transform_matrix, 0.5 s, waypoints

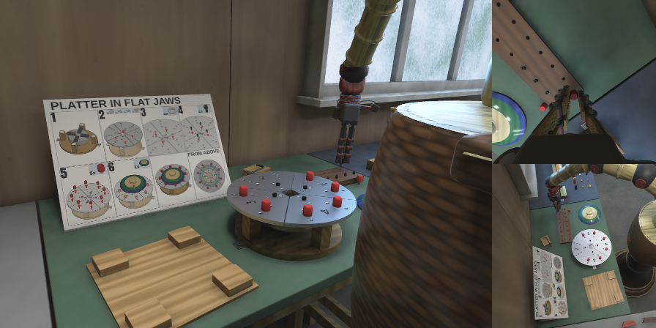R 707 -356 886, 0 0 -100, 86 -50 0, 16. Camera -98 412 1202, 85 -43 -32, -44 -90 3
matrix: 0.502 0.865 0.000 0.707 0.865 -0.502 0.005 -0.356 0.004 -0.003 -1.000 0.886; gripper: 0.016

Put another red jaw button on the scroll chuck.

matrix: 0.389 0.921 -0.005 0.682 0.921 -0.389 0.007 -0.291 0.005 -0.008 -1.000 0.965; gripper: 0.014
